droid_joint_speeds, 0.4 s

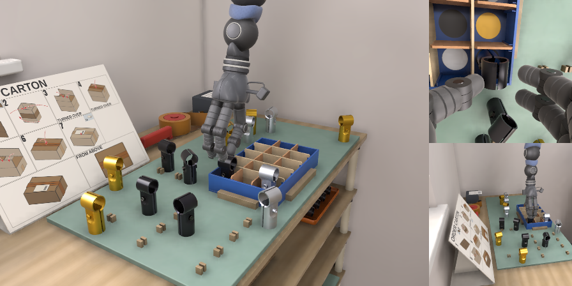R joints -1 121 -71 118 -1 3 93, 297 -790 114, 24 2 -97, 96 12 24, 36, tips 0 -30 177, 15 29 178, -15 29 179. Torso joints 876. Base. Camera 949 -264 470, -70 -60 -38, -65 76 -1

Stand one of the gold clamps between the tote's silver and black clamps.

[-0.10, -0.02, 0.28, -0.44, -0.17, 0.47, -0.10, 0.73, 0.000, 0.000, 0.000, 0.000, 0.000, 0.000, 0.000, 0.000, 0.000, -0.002, 0.000, 0.000, 0.000]
